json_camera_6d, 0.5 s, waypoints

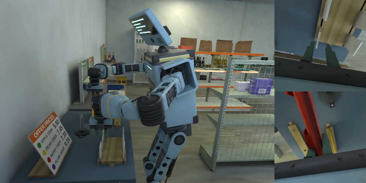R -310 66 1292, -4 96 27, -100 -3 -4, 12. L -187 251 917, -4 96 26, 99 1 10, 30. Base. Camera 619, 4 -96 -26
{"right": {"position": [-0.310, 0.066, 1.292], "rotation": [0.030, 0.271, -0.962, -0.999, -0.029, -0.039], "gripper": 0.012}, "left": {"position": [-0.187, 0.251, 0.917], "rotation": [-0.098, -0.263, 0.960, 0.995, 0.008, 0.104], "gripper": 0.030}, "base": [0.000, 0.000, 0.000]}

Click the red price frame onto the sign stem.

{"right": {"position": [-0.373, 0.097, 1.198], "rotation": [0.095, 0.272, -0.958, -0.994, -0.023, -0.105], "gripper": 0.000}, "left": {"position": [-0.187, 0.250, 0.917], "rotation": [-0.084, -0.271, 0.959, 0.996, 0.009, 0.089], "gripper": 0.030}, "base": [0.000, 0.000, 0.000]}
